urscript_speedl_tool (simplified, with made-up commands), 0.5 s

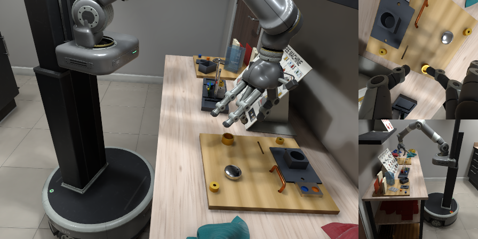R 260 393 635, -3 100 -9, -90 -6 -43, 40, tips 0 -33 176, 30 123 158, 0 31 178, -30 124 157. Base. Camera 1329, 4 55 83, 100 -8 0

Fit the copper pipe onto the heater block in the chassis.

speedl(in_tool([0.224, 0.016, 0.071, -0.07, -0.15, 0.58]), a=5)
rq_move(187)
set_thumb([0.000, 0.000, 0.000])
set_index([0.000, 0.000, 0.000])
set_middle([0.000, 0.000, 0.000])
set_ring([0.000, 0.000, 0.000])
set_base([0.000, 0.000, 0.000])
